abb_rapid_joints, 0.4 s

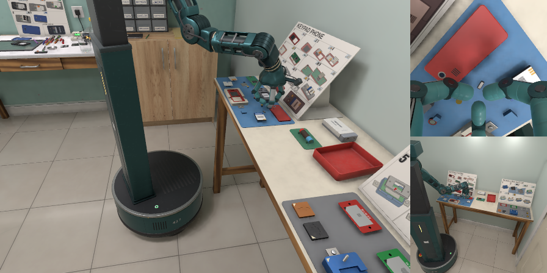R joints 63 27 68 35 -76 116, 351 -407 31, 0 0 -100, -100 5 0, 14, tips 0 -16 137, 13 7 137, -14 8 137. Torso joints 749. Base. Camera -272 -1011 482, 40 70 -59, 87 -49 2
MoveAbsJ [63.5,27.0,68.0,35.1,-75.5,116.5], vmax, fine, tool0;
g_MoveTo 14.4;
Set_thumb [0.0,-15.9,136.5];
Set_index [12.9,7.5,136.8];
Set_middle [-13.7,7.9,136.8];
Set_torso [749.4];
Set_base [0.0,0.0,0.0];

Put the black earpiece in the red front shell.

MoveAbsJ [64.6,30.4,61.9,39.0,-83.7,101.0], vmax, fine, tool0;
g_MoveTo 15.4;
Set_thumb [0.0,-16.6,136.5];
Set_index [14.0,8.3,136.5];
Set_middle [-14.2,7.6,136.8];
